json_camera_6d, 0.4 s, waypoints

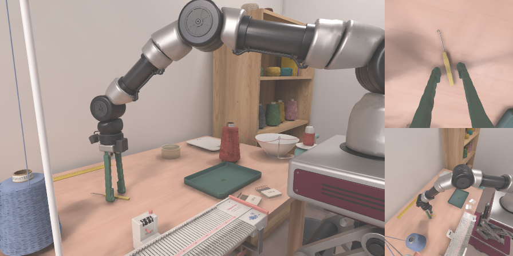R -233 196 740, 2 98 20, 31 -20 93, 40. Camera 361, -1 -98 -21
{"arm": {"position": [-0.233, 0.196, 0.740], "rotation": [-0.952, -0.048, 0.302, 0.306, -0.199, 0.931], "gripper": 0.040}}

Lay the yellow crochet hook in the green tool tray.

{"arm": {"position": [-0.233, 0.198, 0.741], "rotation": [-0.952, -0.049, 0.302, 0.306, -0.199, 0.931], "gripper": 0.040}}
